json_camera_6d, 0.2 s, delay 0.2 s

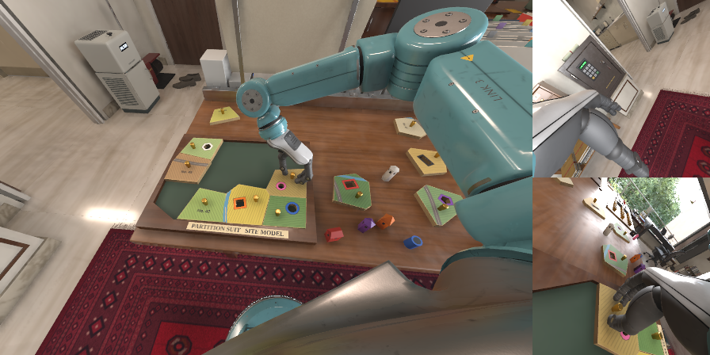R 72 -8 489, -2 63 77, 86 41 -31, 25, tips 15 26 124, 24 66 125, 6 66 125. L -484 329 -81, 0 58 81, 87 40 -28, 96, tips 15 12 123, 21 -106 124, 4 -106 125. Base. Head -22 54. Camera 435, 0 -58 -81
{"right": {"position": [0.072, -0.008, 0.489], "rotation": [0.515, -0.657, 0.550, 0.857, 0.410, -0.313], "gripper": 0.025, "thumb": [0.015, 0.026, 0.124], "index": [0.024, 0.066, 0.125], "middle": [0.006, 0.066, 0.125]}, "left": {"position": [-0.484, 0.329, -0.081], "rotation": [0.490, -0.709, 0.507, 0.872, 0.399, -0.284], "gripper": 0.096, "thumb": [0.015, 0.012, 0.123], "index": [0.021, -0.106, 0.124], "middle": [0.004, -0.106, 0.125]}, "base": [0.000, 0.000, 0.000], "head": [-0.383, 0.951]}

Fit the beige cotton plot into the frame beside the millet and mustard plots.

{"right": {"position": [0.092, -0.038, 0.465], "rotation": [0.638, -0.588, 0.497, 0.769, 0.507, -0.388], "gripper": 0.009, "thumb": [0.016, 0.034, 0.123], "index": [0.023, 0.062, 0.125], "middle": [0.006, 0.063, 0.124]}, "left": {"position": [-0.484, 0.329, -0.081], "rotation": [0.490, -0.709, 0.507, 0.872, 0.399, -0.284], "gripper": 0.096, "thumb": [0.015, 0.012, 0.123], "index": [0.021, -0.106, 0.124], "middle": [0.004, -0.106, 0.125]}, "base": [0.000, 0.000, 0.000], "head": [-0.383, 0.950]}
